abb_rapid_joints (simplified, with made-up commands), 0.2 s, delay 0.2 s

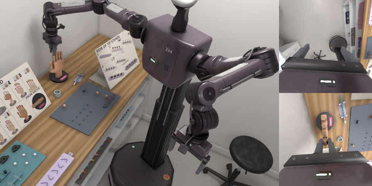R joints 72 92 -85 61 -78 7 44, 306 -699 1078, 0 0 -100, -28 96 0, 17. L joints -21 138 18 91 -77 43 114, 473 410 1325, 0 0 -100, 0 -100 0, 110. Torso joints 919. Base. Camera 1032 569 2064, -60 -44 -66, -69 71 15
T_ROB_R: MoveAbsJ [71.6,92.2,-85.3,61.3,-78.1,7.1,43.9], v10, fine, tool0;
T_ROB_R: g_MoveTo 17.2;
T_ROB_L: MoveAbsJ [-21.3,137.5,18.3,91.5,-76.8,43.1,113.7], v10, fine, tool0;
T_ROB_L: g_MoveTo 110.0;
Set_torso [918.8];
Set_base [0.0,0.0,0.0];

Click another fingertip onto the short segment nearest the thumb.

T_ROB_R: MoveAbsJ [71.0,91.6,-85.7,60.2,-77.3,7.7,43.2], v30, fine, tool0;
T_ROB_R: g_MoveTo 0.2;
